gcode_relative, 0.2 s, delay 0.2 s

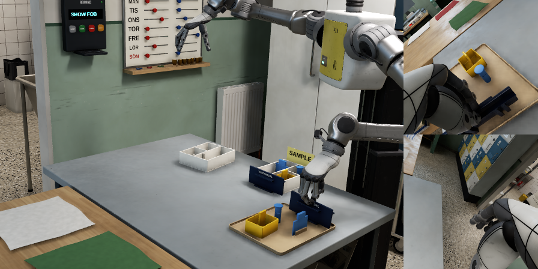R 636 -201 409, 0 0 -100, 100 0 0, 104, tips 9 -10 133, 25 112 135, 7 113 135, -11 113 131. L 383 566 71, -6 -4 -100, -86 -51 8, 0, tips 17 -43 134, 25 -59 132, 10 -59 131, -11 -43 71. Base. Camera 924 1846 676, -15 -94 -29, -99 15 3

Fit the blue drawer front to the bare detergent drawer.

T2 G91 G1 X4.0 Y-14.8 Z41.0 A-0.1 B0.1 C-4.5 S0.0
